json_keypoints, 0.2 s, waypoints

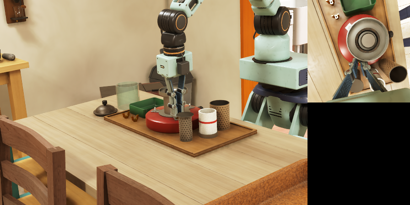R 563 61 80, -6 -7 -100, -100 2 5, 11. Base. Camera 1494 1187 547, -57 -77 -29, -79 61 -7
{"arm": {"points": [569.2, 69.6, 199.7, 578.0, 60.4, 79.4, 547.1, 61.1, 81.1]}, "base": [0.0, 0.0, 0.000]}

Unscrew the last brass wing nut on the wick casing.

{"arm": {"points": [569.5, 69.5, 200.6, 572.9, 60.7, 80.6, 552.9, 60.8, 81.7]}, "base": [0.0, -0.2, 0.000]}
